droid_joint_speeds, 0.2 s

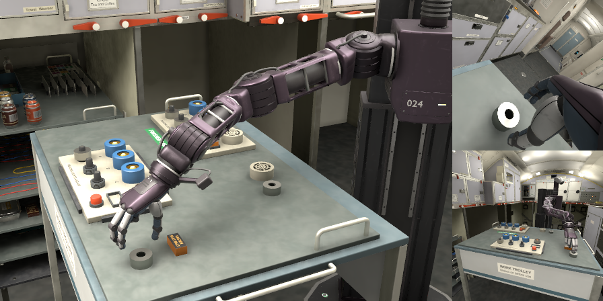R joints 71 55 -65 41 48 -50 41, 595 -583 860, 10 -11 -99, 68 -72 14, 58, tips 12 4 105, 20 74 106, 5 74 105, -8 34 55, -18 32 50. Torso joints 586. Base. Camera 1451 -290 1438, -90 -14 -41, -15 99 0

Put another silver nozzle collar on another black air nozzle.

[0.00, -0.18, 0.02, -0.25, 0.04, 0.16, -0.18, 0.29, 0.000, 0.000, 0.000, 0.000, 0.000, 0.000, 0.000, 0.000, 0.000, 0.000, 0.000, 0.000, 0.000, 0.000, 0.000, 0.000, 0.000, 0.000, 0.00]
